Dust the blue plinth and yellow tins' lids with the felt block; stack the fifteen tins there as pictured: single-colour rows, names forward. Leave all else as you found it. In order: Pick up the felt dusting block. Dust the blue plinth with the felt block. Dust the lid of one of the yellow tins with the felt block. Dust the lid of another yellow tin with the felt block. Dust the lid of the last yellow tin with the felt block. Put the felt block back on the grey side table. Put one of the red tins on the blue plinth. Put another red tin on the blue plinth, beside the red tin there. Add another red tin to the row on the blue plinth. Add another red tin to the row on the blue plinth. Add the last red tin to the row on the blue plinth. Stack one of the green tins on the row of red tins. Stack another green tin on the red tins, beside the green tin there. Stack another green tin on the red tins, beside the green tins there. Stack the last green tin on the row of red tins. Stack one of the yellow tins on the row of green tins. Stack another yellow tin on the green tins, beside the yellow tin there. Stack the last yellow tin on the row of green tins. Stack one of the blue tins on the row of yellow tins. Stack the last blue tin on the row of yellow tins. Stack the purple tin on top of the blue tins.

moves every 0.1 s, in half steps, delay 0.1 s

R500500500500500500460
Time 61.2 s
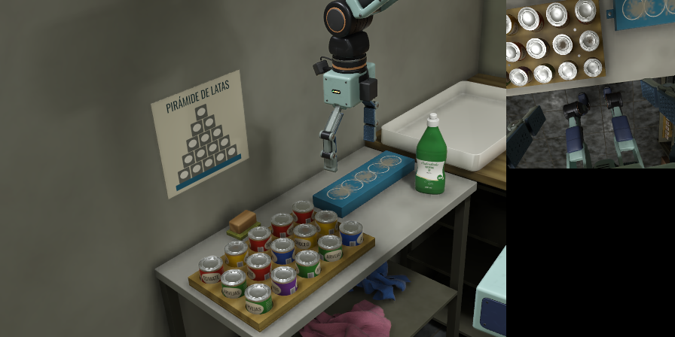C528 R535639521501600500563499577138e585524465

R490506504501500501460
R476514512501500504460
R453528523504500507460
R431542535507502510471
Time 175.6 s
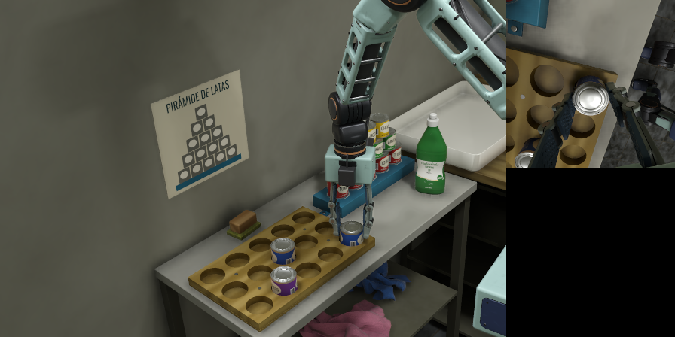C528 R535684523500600499595500469049e552544475

R500428500
R501412507500502500500
R509402533500508500500
R520404559500512500500
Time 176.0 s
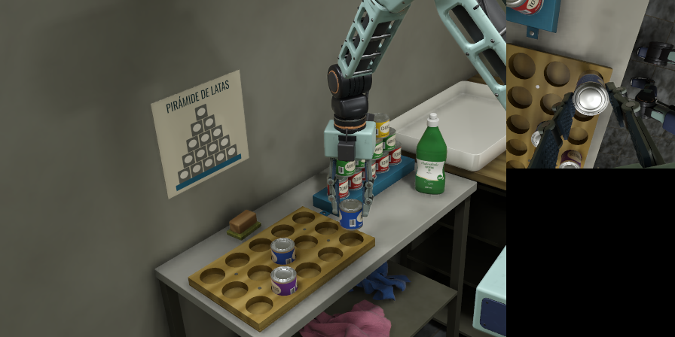C528 R535668525500600500595500468049e559537469

R528410579500516500500
R530414590500520500500
R531416597499522499500e499508528
R531424597499520499500
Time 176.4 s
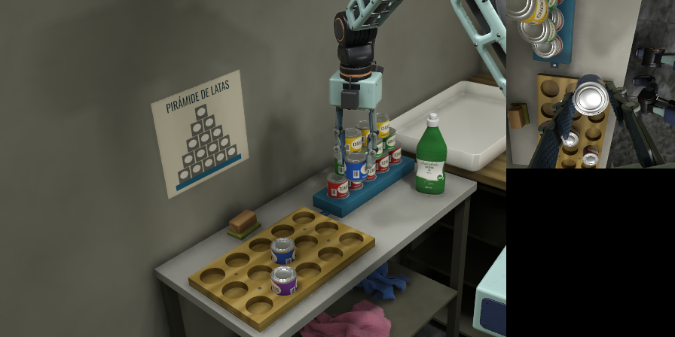C528 R541648542500600499590500456049e565533470

R532434604501522499500
R537446609503522500500
R539460617501522501500
R539478620501524501500
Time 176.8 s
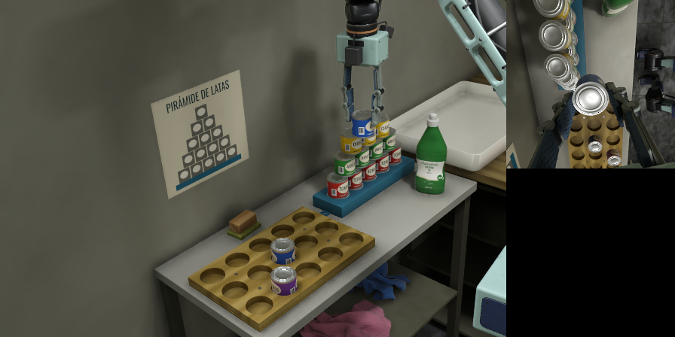C528 R549634565500600499581499442049e563538481

R538500613500522500500
R533514601501518499500
R523518574503514500500
R514516547504508502500
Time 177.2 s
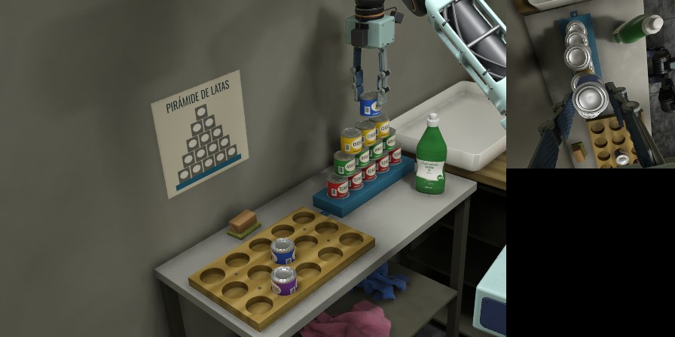C528 R556634588501600498571498430049e564552501

R506508521503504500500
R501502507
hold
hold
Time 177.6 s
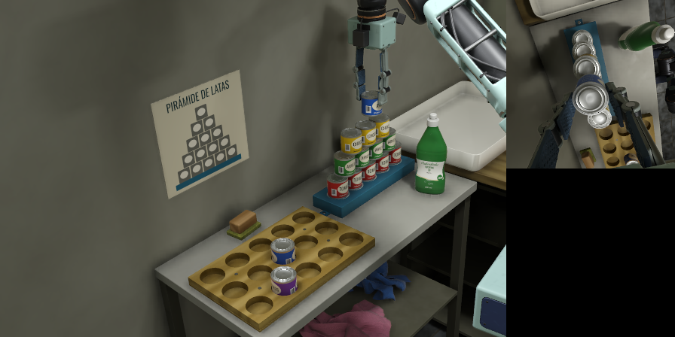C528 R558636592500600499569499428049e566557506

R500512500501500501500
R501524501
R500526503
R499522501
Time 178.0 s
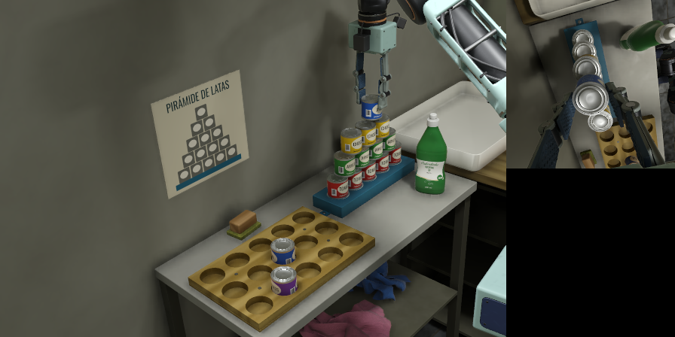C528 R558639593500600500569500428049e565557506

R500516500
R500508500
R500504500
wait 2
R500502500500500500517
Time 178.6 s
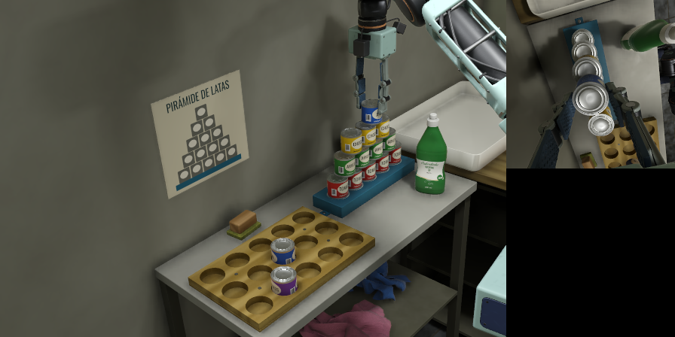C528 R558641593500600500569500428049e565558507

R500500500
hold
hold
hold
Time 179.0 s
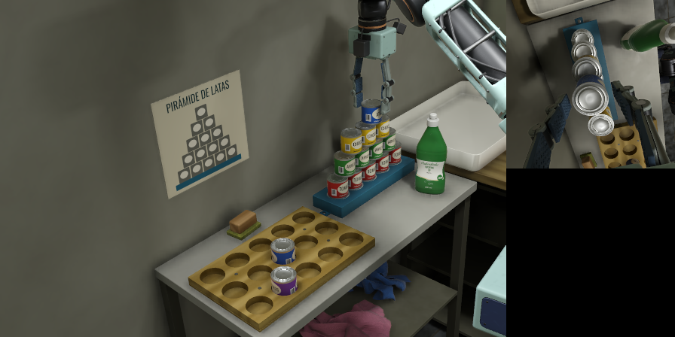C528 R558641593500600500569500427066e565558507

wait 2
R500482500
R496466496500498500500
R484470477501492501500
R467490454500484500500e480472458
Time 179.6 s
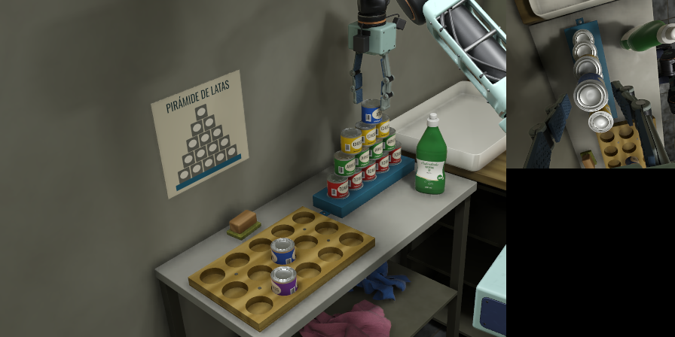C528 R557638592500600500569500428066e565557506

R448514431500476500500
R434534416500472500500
R429544405500470500500
R426548402500468497500
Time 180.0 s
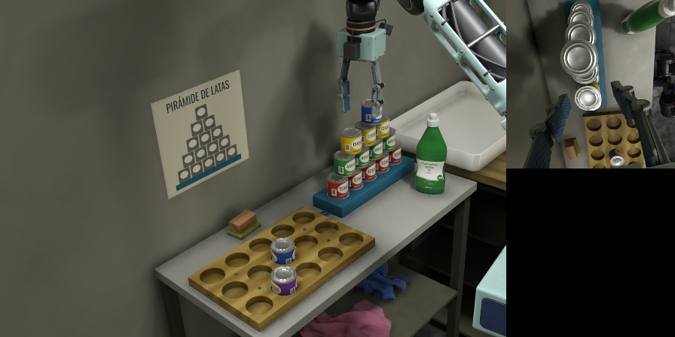C528 R547640579499600500580501440066e561549495

R429548405500468497500
R426550405500466500500
R429546405499468501500
R428548403497468500500
